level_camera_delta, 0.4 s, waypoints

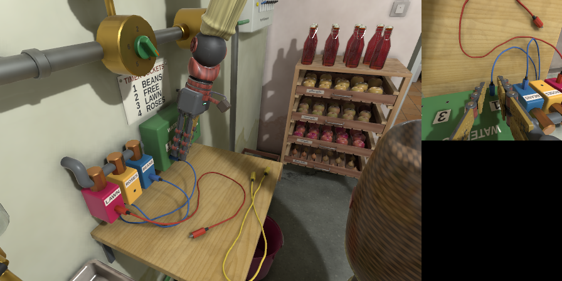R -88 357 545, -29 95 -9, -40 -21 -89, 25. Camera 464, -1 52 86, 100 3 0

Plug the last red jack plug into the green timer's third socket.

R538500440507471500503
